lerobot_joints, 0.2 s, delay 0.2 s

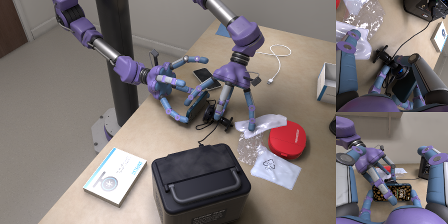R joints -10 -5 92 146 -23 -5, 654 -171 111, 97 19 14, 23 -68 -70, 185, tips 0 -102 179, 101 0 179, 2 103 179, -103 -2 178. L joints 52 -18 26 47 -75 136, 745 -140 37, 14 -61 -78, 30 -73 62, 26, tips 0 21 180, 116 0 177, 1 -24 181, -116 0 177. Camera 1114 -758 736, -50 51 -70, 71 70 0
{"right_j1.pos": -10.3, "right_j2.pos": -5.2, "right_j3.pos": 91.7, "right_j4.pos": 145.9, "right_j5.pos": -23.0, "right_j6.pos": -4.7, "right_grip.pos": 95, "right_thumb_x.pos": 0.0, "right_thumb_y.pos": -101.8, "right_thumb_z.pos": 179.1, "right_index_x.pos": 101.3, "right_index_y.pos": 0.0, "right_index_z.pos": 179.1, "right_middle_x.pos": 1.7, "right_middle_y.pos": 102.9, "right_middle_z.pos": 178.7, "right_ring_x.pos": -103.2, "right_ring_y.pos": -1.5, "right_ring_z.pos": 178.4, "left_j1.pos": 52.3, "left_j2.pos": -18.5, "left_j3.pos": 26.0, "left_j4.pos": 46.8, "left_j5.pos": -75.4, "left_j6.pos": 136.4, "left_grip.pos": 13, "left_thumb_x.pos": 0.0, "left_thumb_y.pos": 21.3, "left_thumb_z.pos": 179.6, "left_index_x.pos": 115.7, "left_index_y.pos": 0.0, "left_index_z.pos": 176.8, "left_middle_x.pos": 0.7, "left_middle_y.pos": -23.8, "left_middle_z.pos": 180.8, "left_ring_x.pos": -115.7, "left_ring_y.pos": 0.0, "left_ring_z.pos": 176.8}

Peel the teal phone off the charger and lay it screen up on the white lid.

{"right_j1.pos": -10.3, "right_j2.pos": -5.3, "right_j3.pos": 91.8, "right_j4.pos": 146.0, "right_j5.pos": -23.0, "right_j6.pos": -4.8, "right_grip.pos": 87, "right_thumb_x.pos": 0.0, "right_thumb_y.pos": -101.9, "right_thumb_z.pos": 179.0, "right_index_x.pos": 101.7, "right_index_y.pos": 0.0, "right_index_z.pos": 179.0, "right_middle_x.pos": -32.7, "right_middle_y.pos": 54.2, "right_middle_z.pos": 177.4, "right_ring_x.pos": -53.5, "right_ring_y.pos": 32.6, "right_ring_z.pos": 177.3, "left_j1.pos": 52.3, "left_j2.pos": -18.5, "left_j3.pos": 26.2, "left_j4.pos": 46.8, "left_j5.pos": -75.5, "left_j6.pos": 136.5, "left_grip.pos": 6, "left_thumb_x.pos": 0.0, "left_thumb_y.pos": 4.8, "left_thumb_z.pos": 171.3, "left_index_x.pos": 115.8, "left_index_y.pos": 0.0, "left_index_z.pos": 176.8, "left_middle_x.pos": -0.2, "left_middle_y.pos": 2.8, "left_middle_z.pos": 166.4, "left_ring_x.pos": -115.7, "left_ring_y.pos": 0.0, "left_ring_z.pos": 176.8}
